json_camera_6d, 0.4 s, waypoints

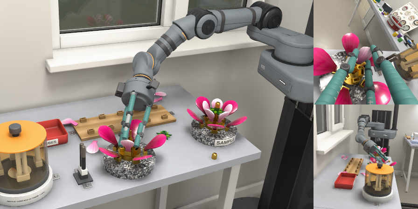R -83 101 1159, -16 79 -59, -20 -61 -76, 38. Base. Camera 746, 7 -88 -47
{"arm": {"position": [-0.083, 0.101, 1.159], "rotation": [0.966, 0.003, -0.259, -0.203, -0.611, -0.765], "gripper": 0.038}, "base": [0.000, 0.000, 0.000]}

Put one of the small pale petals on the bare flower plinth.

{"arm": {"position": [-0.083, 0.103, 1.159], "rotation": [0.965, 0.000, -0.262, -0.208, -0.609, -0.765], "gripper": 0.053}, "base": [0.000, 0.000, 0.000]}
